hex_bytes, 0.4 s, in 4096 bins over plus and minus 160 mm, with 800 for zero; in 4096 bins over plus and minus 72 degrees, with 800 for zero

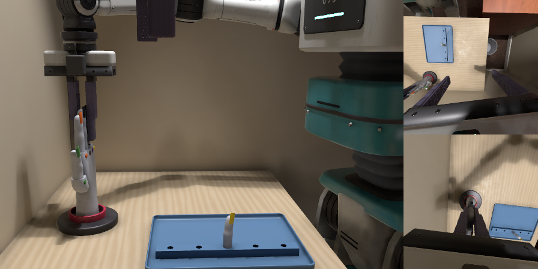R -236 163 805, 0 100 1, 100 0 3, 17. L -53 -26 450, 0 100 0, 22 0 -97, 128. Base. Camera 351, 0 20 98, 100 -1 0

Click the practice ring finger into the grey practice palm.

8007FF88A800800800FF1800800800800800800000800800800
